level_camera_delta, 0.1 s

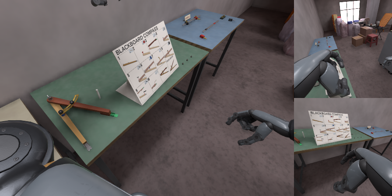R 308 429 224, -50 87 -3, -8 -1 100, 36, tips 17 10 124, 27 82 125, 6 44 75, -13 40 67. L -93 110 437, 38 87 -32, -64 1 -77, 17, tips 17 -23 108, 26 -69 109, 6 -44 75, -13 -41 66. Base. Head 25 49. Camera 569, 0 75 66, 100 0 0

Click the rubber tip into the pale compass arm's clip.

R499500501500500500501t500500500i500500500m500500500r500500500 L499501501500500500499t500500500i500500500m500500500r500500500 B553501529
